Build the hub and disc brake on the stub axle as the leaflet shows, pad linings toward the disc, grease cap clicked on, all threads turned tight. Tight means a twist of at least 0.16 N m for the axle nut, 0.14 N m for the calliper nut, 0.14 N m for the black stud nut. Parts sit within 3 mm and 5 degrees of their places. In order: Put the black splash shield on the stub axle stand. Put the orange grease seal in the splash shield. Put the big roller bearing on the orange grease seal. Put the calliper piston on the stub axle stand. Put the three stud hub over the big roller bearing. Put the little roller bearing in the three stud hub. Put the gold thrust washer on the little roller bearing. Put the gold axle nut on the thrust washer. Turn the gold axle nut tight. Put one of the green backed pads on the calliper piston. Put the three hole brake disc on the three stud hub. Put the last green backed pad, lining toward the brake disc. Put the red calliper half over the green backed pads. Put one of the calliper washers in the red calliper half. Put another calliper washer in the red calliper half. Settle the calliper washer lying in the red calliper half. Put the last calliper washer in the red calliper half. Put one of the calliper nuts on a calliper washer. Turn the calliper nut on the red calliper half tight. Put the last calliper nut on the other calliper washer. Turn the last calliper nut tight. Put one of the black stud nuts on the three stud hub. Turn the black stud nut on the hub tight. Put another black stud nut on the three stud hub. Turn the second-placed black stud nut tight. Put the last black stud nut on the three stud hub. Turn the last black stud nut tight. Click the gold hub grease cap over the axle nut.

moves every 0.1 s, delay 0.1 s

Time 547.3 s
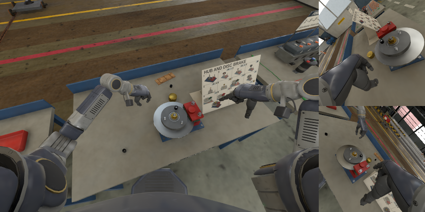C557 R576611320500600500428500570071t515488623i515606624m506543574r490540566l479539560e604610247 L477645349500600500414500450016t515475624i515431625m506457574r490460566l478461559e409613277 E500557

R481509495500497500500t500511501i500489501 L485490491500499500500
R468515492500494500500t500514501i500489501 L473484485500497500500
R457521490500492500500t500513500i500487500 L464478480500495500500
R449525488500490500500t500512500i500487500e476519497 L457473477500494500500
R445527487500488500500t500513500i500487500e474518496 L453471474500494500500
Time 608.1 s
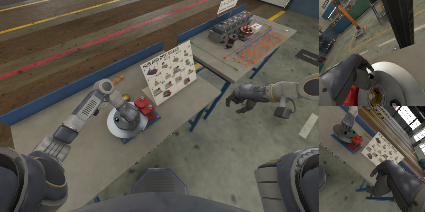C557 R576611320500600500429500570016t515525624i515569625m506544574r490540566l478539559e625562232 L462655322500600501414500551011t515472624i515434626m507456574r490460566l479461560e405613273 E500557

L518500524
L505500524
L492500513t495495499
L482499491t499498500
L482498475e488507476
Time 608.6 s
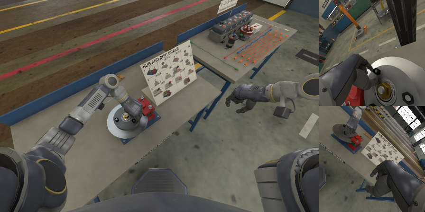C557 R576611320500600500429500570016t515525624i515569625m506544574r490540566l478539559e625562231 L463655329500600500414500551011t514471624i515434626m507456574r490460566l479461560e407610280 E500557

L493499474
L507500486
L517501507
L518500523
L506499524
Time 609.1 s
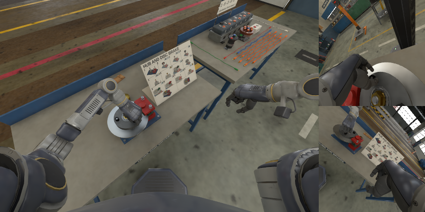C557 R576610320500600500429500570016t515525624i515569625m506544574r490540566l478539559e625562232 L465655325500600500414500551014t519475625i515434626m507456574r490460566l479461560e407612276 E500557

L492500513
L482499491t499498499
L481498474
L493500474e494507480
L508500486
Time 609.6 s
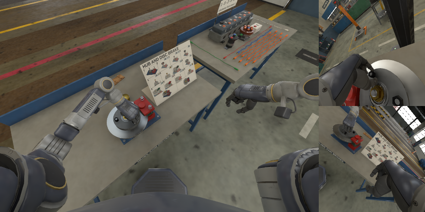C557 R576611320500600500429500570016t515525624i515569625m506544574r490540566l478539559e625562231 L460655324500600500414500551011t515471624i515433626m507456574r490460566l479461560e405612274 E500557

L517500507
L518500524
L506500524
L492500512t495496500
L482499491t499498500
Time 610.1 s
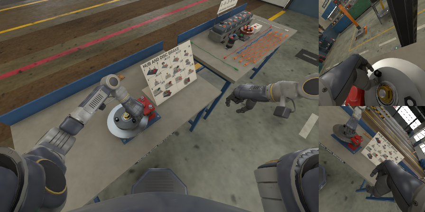C557 R576611320500600500429500570016t515525624i515569625m506544574r490540566l478539559e625562231 L465655329500600500414500551012t515473624i515434626m507456574r490460566l479461560e408610280 E500557

L481498475
L493499474t501502500
L508500486
L517501507e505495516
L518501524
